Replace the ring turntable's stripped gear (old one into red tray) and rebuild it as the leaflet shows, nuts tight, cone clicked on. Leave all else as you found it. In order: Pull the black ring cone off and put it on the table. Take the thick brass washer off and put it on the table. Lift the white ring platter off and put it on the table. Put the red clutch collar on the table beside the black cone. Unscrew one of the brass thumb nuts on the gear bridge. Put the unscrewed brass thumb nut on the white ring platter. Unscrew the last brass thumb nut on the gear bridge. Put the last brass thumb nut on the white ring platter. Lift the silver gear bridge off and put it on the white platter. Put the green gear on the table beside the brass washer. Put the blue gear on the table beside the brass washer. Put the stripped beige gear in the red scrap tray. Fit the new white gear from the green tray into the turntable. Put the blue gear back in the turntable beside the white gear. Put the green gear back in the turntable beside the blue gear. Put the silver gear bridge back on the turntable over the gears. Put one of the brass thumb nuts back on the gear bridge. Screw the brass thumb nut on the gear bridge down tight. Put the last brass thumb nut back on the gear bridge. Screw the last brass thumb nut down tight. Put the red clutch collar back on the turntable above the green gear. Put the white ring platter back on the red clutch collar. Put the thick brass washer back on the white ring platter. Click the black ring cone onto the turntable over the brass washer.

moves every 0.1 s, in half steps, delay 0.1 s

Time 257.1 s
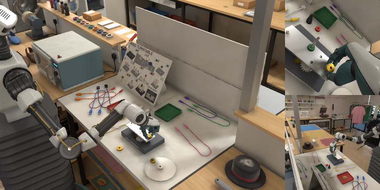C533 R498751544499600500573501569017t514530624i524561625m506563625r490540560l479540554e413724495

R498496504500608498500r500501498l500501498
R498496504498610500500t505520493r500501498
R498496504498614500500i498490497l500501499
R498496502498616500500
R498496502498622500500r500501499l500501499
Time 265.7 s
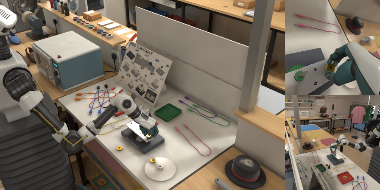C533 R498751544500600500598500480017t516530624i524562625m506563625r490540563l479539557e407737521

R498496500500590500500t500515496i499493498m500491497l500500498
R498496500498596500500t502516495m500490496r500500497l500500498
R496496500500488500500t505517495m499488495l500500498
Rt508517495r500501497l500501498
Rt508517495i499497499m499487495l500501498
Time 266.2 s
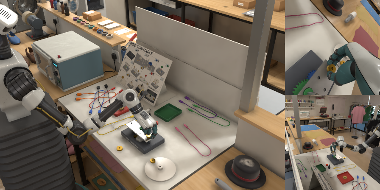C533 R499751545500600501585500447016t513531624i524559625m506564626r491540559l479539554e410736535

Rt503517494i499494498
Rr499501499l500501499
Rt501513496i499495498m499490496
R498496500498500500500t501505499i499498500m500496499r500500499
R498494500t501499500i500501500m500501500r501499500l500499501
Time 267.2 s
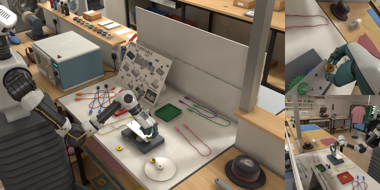C533 R498750544499600500587500450030t516524624i524568625m506570625r490541559l479539554e409737532

Rt500499500l500500504
R498494502t499501500i500499500m500498500r500500505l500501504
R498478498500496498500t500506499r500501502
R499462490500490498500t500502500
R503462460500468500500t500507499i499497500m500497499r500500499l501500500
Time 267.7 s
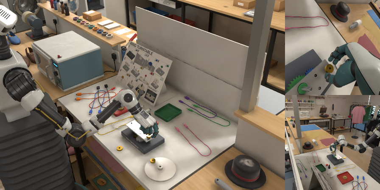C533 R499747544500600500588500453029t515526624i524570625m506570625r490540566l479539560e410736530

R507474432500444500500t500498500i500499500m500499500r499500500
R507484422500428500500
R505492430500426500500t500496501m500501501r500500501
R502502438500426500500
R502514442502422500500
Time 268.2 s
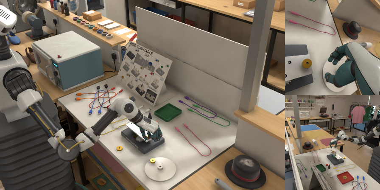C533 R501744527500600499600500503030t515524624i524569625m506569625r490540566l479539559e410728497

R503528452502426500500
R505544460502430500500
R504552472502440500500
R503552484502456500500
R500542494502472498500
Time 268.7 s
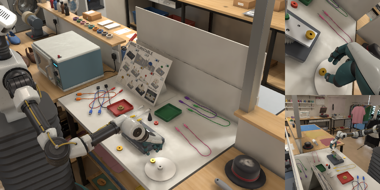C533 R502755517500600499581501559030t515524624i524569625m506569625r490540566l479539559e408707473

R498520500
hold
hold
hold
R498512502500500502500
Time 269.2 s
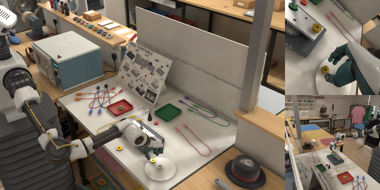C533 R502759516501600500576499565030t515524624i524569625m506569625r490540566l479539559e408709475

R498528502t500506500i500496500m500495500
R498532502
R498524500t500506500i500496500m500495500
R498512500t500505500i500496500m500495500
R498504502t500499500i500496500m500499500
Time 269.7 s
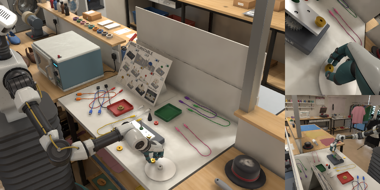C533 R502766516500600500576500566020t515529625i524565625m506565626r490540566l479539559e407714478

Ri500496500
Rt500503499i499500500m500498499
Rt501510498i499499500m500495499r500500499
Rt501514497i499497499m500494498r500500497l500500497
Rm500494498
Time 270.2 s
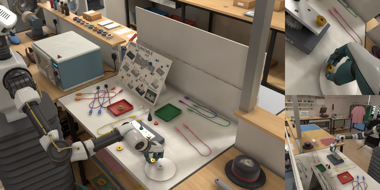C533 R502766516500600500576500566019t515530625i524563625m506564626r490540566l479539559e407714478

R498486502t501514496i499494498m500492497r500500497
R498462502t501515496r500500497l501500498
R498432506r500500497l501501498
R495404512500504500500t500512496i499496498m499493497r500500497l501501498
R488392523500506500500t500511497i499496499r500500497l500500498
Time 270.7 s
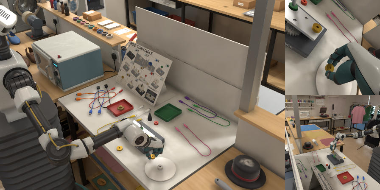C533 R502757517500600500576500565018t515531625i524562625m507564626r490540561l479540555e408710475

R479392539500506500500l500500498
R472406556500506500500t500513496i499495498r500501497l500500498
R465424574500508500500t500514496i499494498m500492497l500501498
R458442589500508500500t501515495
R455462599500508500500r499501499l500501499
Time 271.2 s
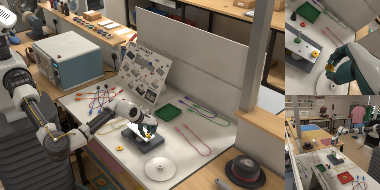C533 R495734530500600500580500560017t515531624i523562625m506564626r491541557l479540552e410697469

R455480601500508500500l500501499
R455494601500508500500t500514496r499501499
R455502599500508500500
R457512595500508500500
R458522591498506502500r500502500
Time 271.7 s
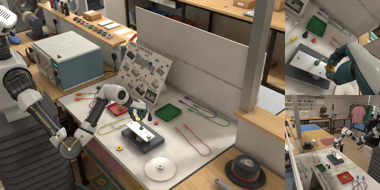C533 R483731557501600501585499553017t515531624i523563625m506564626r490542556l478542551e410731507

R458544587498506502500
R463558574498506500500
R475564544
R487554519
R496532504
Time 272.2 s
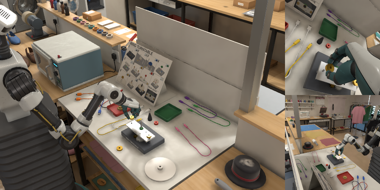C533 R476744573500600500587500550017t515531624i523563625m506564626r490543556l478542551e398743534

R498510502500500500500
hold
hold
hold
hold
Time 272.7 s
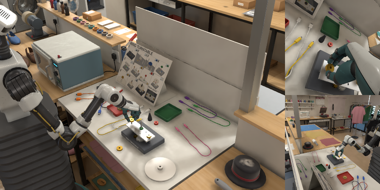C533 R476747573500600500587500550017t515531624i523563625m506564626r490543556l478542551e396744534

hold
R496500498
R496502498
R496506500
R498506502
R498508502
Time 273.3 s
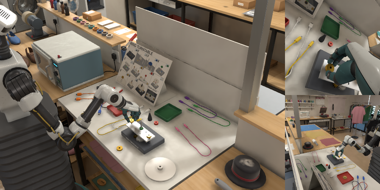C533 R475748572500600500587500550017t515531624i523563625m506564626r490543556l478542551e395744534

R498504502
hold
hold
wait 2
R500498502500524500500
R500498502500562500500
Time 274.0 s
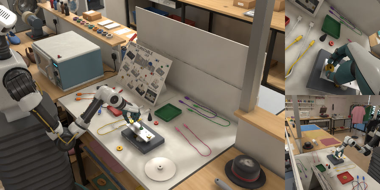C533 R475749573500600500587500550017t515531624i524563625m506563625r490543556l478542551e394744534

R500498504500588500500
R500498504498598500500t499514496m500494498
R500498502498580498500t500507498i500497499m500497499
R500498502498552498500t501500500i500501500m500500499
R500498500498522500500t502498500i500503500m500502500
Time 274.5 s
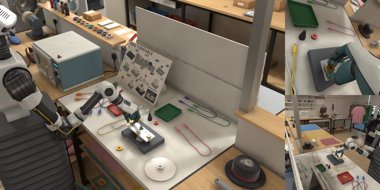C533 R476749573500600500598500481018t513530624i524562625m506563625r490543556l478542551e387743556

R498498500500494500500t502496500i500505500m500504500
R498498500500458500500i500505500m500504500
R498498502500422500500t501497500i500502500
R498496502500400500500i500501500m500502500r500499502l500499501
R496496502500396500500t500499500i500501500r500498506l500498505
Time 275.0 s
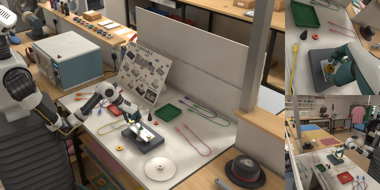C533 R476750573500600500600500504027t515525624i524567625m506568625r490543556l478542551e389744550

R496494502502398500500r500499504l500499504
R496496502502400500500m501500500r500497504l500499503
R496496502502398500500r500498503l501498503
R496496502502396502500r500498503l501499503
R498496502502388502500t500502500m500499500r500500504l501500504
